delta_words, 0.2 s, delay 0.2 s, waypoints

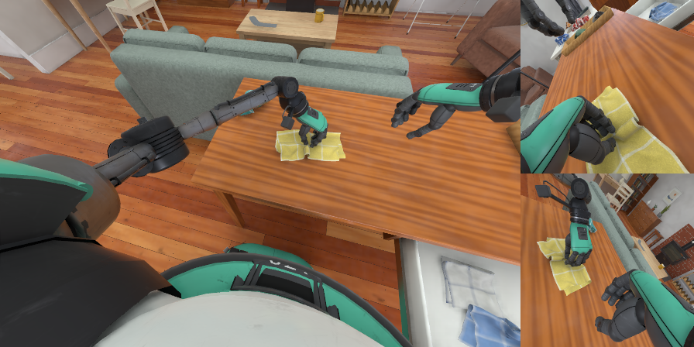R 347 332 306, -2 100 5, -48 -5 88, 27, tips 15 26 125, 21 68 125, 4 67 125, -12 68 122, -27 70 109. L 155 480 384, 2 100 0, -99 2 14, 7, tips 13 -36 123, 21 -56 126, 3 -60 126, -14 -61 123, -29 -63 111. Base. Head 15 54. Camera 1276, -3 87 48, 100 3 0

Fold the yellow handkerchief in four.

R right 0 tipaway 0 open 1t500500500i500500500m500500500l500500500 L right 0 tipnear 1 open 31t502516501i500483499m501489499r501489498l501489499 B499500500
